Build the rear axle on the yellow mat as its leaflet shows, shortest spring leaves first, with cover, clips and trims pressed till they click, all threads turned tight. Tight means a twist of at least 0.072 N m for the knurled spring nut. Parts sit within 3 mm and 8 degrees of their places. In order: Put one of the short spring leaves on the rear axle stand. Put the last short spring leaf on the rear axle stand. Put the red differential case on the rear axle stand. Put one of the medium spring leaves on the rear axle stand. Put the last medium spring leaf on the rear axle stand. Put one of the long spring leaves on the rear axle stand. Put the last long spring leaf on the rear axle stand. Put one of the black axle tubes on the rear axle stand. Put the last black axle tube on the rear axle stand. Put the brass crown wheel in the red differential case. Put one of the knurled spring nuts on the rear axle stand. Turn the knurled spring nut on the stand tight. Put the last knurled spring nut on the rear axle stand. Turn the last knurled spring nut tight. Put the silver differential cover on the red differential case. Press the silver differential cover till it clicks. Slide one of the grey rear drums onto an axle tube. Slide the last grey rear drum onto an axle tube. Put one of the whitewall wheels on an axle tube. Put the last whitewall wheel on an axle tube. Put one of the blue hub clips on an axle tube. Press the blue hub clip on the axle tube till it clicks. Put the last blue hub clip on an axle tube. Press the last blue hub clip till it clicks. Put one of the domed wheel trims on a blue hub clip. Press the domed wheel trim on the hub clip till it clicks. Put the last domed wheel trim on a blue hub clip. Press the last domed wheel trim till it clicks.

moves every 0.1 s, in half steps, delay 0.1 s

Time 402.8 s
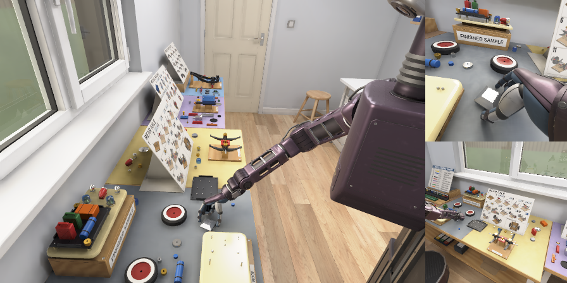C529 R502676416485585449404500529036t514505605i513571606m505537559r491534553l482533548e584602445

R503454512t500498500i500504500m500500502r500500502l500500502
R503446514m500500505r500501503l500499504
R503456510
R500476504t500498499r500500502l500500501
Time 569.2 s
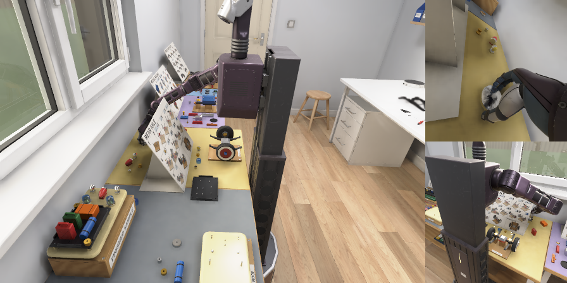C529 R414676557500600500439500420052t512506605i520571605m505571605r492533555l482533550e482601593

Rt500504500i500495500m500495500
Rt500499500i500499500m500499500
Rt500505500i500498500m500498499
Rt500508500m500498499r500500498l501501498
Rm500497499
Ri500497500r500500497
Rm500496499l500500498
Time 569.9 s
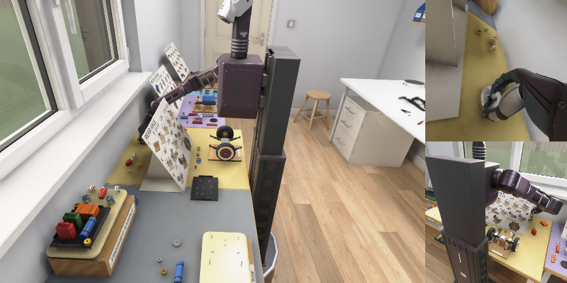C529 R414676557500600500439500420047t512508605i520568606m505568605r492533553l482534548e482601593

Rr500500498
Rr500500498l500500498
hold
R501492498
R501486498
R503480499t501507500r500501499l500501499
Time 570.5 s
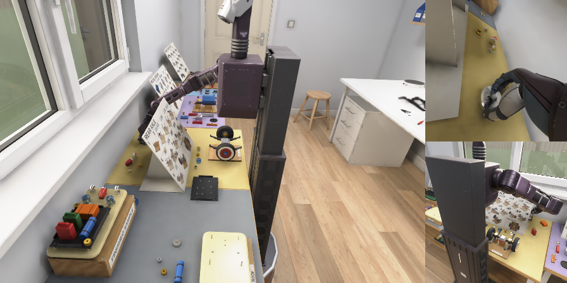C529 R414675557500600500439500420047t512508605i520568606m505568605r492533550l482534545e482600593

R503478499
R501474498
R502470496
R502464496r499501499
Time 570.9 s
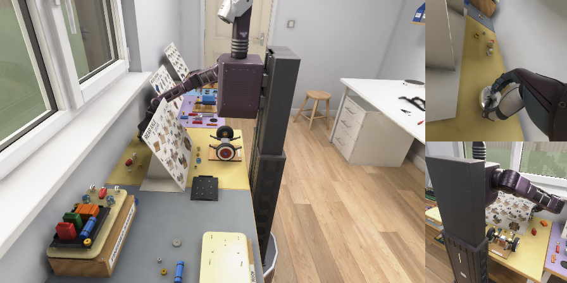C529 R414671557500600500439500420047t513508605i520568606m505568605r492534550l482535545e483597596

R501464498
R501476498
hold
hold
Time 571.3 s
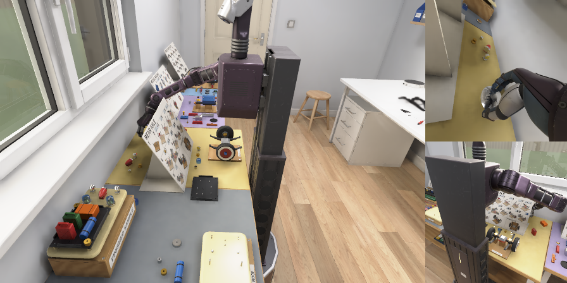C529 R414665556500600500439500420047t513508605i520568606m505568605r491535549l482535545e483595597

hold
R512490522e514486514
R525480549499498502500e531478530
R539472574502498505500e552474541
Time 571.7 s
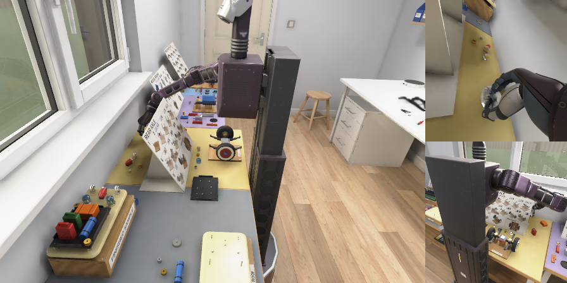C529 R416663562499600500440500420047t513508605i520568606m505568605r491535549l482535544e486592600

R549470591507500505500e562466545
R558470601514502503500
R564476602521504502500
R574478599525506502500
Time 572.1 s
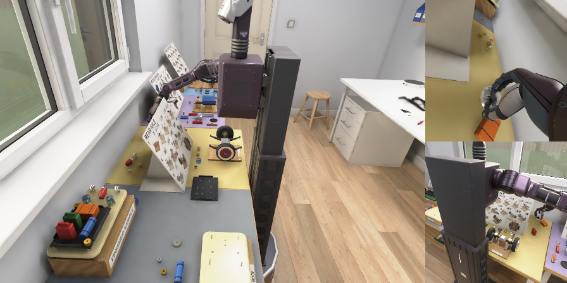C529 R428657583496599510439505421047t513508605i520568606m505568605r491535549l482535544e501584609

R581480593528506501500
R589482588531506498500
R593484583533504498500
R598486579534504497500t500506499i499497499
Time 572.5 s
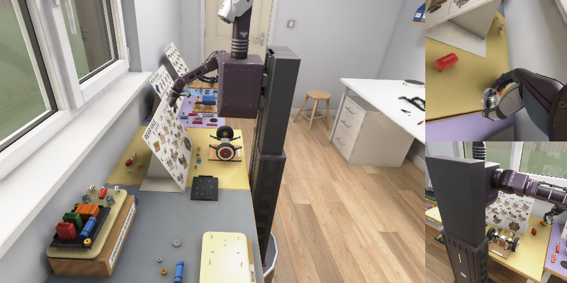C529 R446654603497595532436522427040t513513605i520566606m505565604r491535549l482535544e517572615

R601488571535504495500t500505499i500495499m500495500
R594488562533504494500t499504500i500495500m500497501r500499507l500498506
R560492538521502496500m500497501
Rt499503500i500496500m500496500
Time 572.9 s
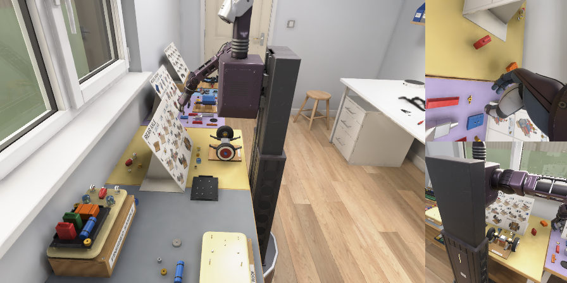C529 R465651617500586551435539435031t513518605i520561605m505561605r491534554l482533549e529562615

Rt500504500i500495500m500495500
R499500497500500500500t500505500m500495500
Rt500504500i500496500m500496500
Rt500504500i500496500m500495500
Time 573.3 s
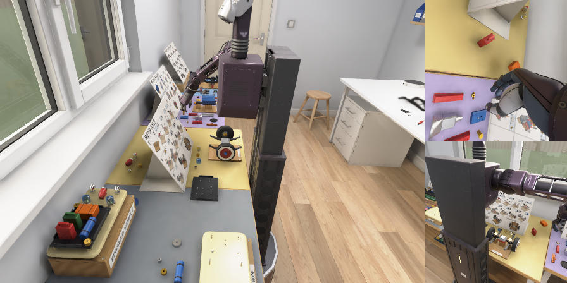C529 R465651617500586551435539435021t513522605i520556605m505555605r491534556l482533550e529561615

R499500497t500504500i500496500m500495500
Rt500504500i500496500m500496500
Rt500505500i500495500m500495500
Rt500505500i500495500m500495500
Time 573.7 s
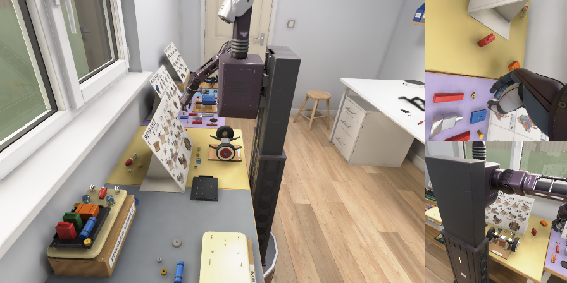C529 R465651617500586551435539435011t513527605i520551605m505550605r491534556l482533550e529562615

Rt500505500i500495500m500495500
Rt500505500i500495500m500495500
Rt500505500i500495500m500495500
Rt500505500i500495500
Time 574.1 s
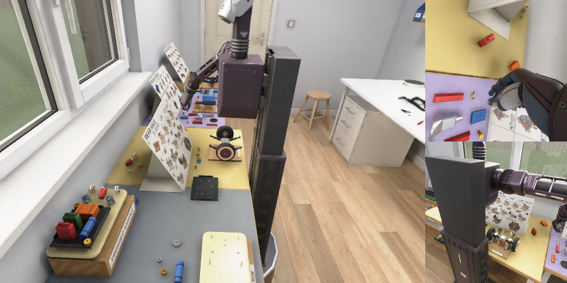C529 R465651617500586551435539435000t513533605i520545606m505544605r491534556l482533550e529562615

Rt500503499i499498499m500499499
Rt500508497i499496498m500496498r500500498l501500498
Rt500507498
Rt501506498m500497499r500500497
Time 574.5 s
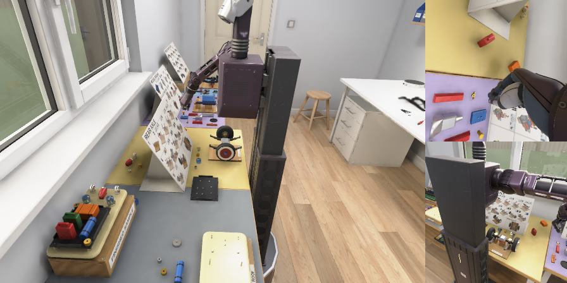C529 R465651617500586551435539435000t512535604i519540605m506542605r491534554l482533549e529562615

Ri500501500l501500499
Rt500498500i501509502m499496496
Rt500482503i501524504m498490485r501500500
Rt499467502i497538502m499490469r500500501
Rt499464499i494540498m500497465r500500502l500500501
